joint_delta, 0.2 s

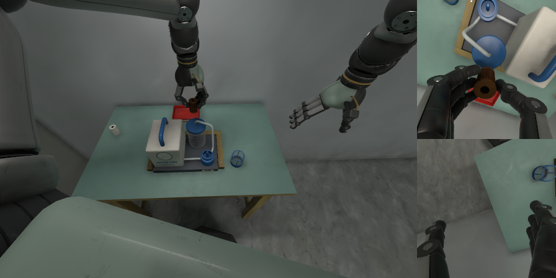R joints 134 35 -127 101 -74 32 59, 534 -237 259, 0 0 -100, 0 100 0, 126, tips 0 -75 145, 23 74 147, 0 74 147, -23 74 147. L joints 129 29 -126 97 -71 32 98, 554 192 241, 0 -1 -100, -57 82 -1, 26, tips 0 21 144, 23 -18 146, 0 -22 147, -23 -18 146. Torso joints 678. Base. Camera 127 18 617, 58 15 -80, 25 -97 0

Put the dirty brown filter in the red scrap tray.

R501500500500500500500500i500500500m500500500r500500500 L469482463402507507419485t500497499i500500500m500505499r500499500 B500500500
